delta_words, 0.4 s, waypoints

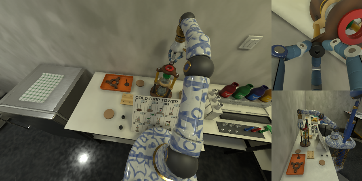R 265 458 607, 0 100 0, -100 0 -3, 20, tips 0 -18 146, 16 9 146, -16 8 146. Base. Head 8 53. Camera 775, 0 80 60, 100 0 0

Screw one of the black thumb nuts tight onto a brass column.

R up 1 near 1 cw 53 open 3t500529481i464480469m537480468 B500499500
